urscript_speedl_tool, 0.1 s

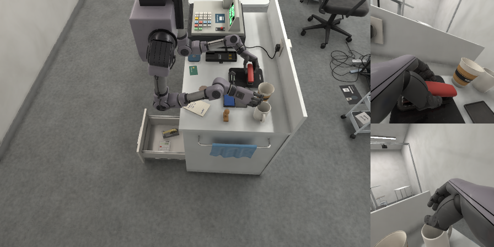R 352 960 749, 84 51 21, 44 -38 -82, 20, tips 15 29 124, 22 64 125, 5 64 126, -12 65 122, -32 66 110. L 374 1071 1030, -4 57 -82, -100 0 5, 33, tips 15 -19 125, 22 -68 125, 5 -66 125, -13 -67 122, -33 -70 110. Base. Camera 1888, -4 85 52, 100 4 0

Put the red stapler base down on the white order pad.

speedl(in_tool([0.000, 0.000, 0.000, 0.00, 0.00, 0.00]), a=5) # right
rq_move(201) # right
set_thumb([0.000, 0.000, 0.000]) # right
set_index([0.000, 0.000, 0.000]) # right
set_middle([0.000, 0.000, 0.000]) # right
set_ring([0.000, 0.000, 0.000]) # right
set_little([0.000, 0.000, 0.000]) # right
speedl(in_tool([0.000, 0.000, 0.000, 0.00, 0.00, 0.00]), a=5) # left
rq_move(172) # left
set_thumb([0.000, 0.000, 0.000]) # left
set_index([-0.001, -0.052, 0.001]) # left
set_middle([0.000, 0.014, 0.001]) # left
set_ring([0.001, 0.015, 0.000]) # left
set_little([0.003, 0.015, 0.000]) # left
set_base([0.000, 0.000, 0.00])
